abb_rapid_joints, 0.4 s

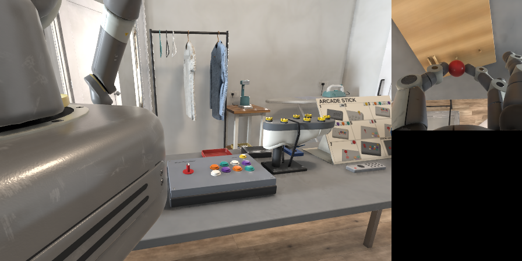R joints -15 62 35 88 -60 53 -62, 529 384 75, 0 0 -100, -46 89 0, 28, tips 0 -27 175, 30 95 176, 0 25 178, -30 99 175. Torso joints 851. Base. Camera 10 -178 377, 89 37 -27, 38 -93 -2
MoveAbsJ [-15.0,62.0,35.3,88.2,-59.8,52.6,-62.0], vmax, fine, tool0;
g_MoveTo 28.2;
Set_thumb [0.0,-27.0,175.5];
Set_index [30.3,95.1,175.7];
Set_middle [0.0,24.5,177.7];
Set_ring [-30.3,98.7,174.9];
Set_torso [851.0];
Set_base [0.0,0.0,0.0];

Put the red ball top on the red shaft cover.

MoveAbsJ [-9.7,57.3,36.5,93.7,-59.0,52.3,-66.6], vmax, fine, tool0;
g_MoveTo 13.5;
Set_thumb [0.0,-13.4,171.0];
Set_index [30.3,94.5,176.0];
Set_middle [0.0,2.5,169.7];
Set_ring [-30.3,96.7,175.9];
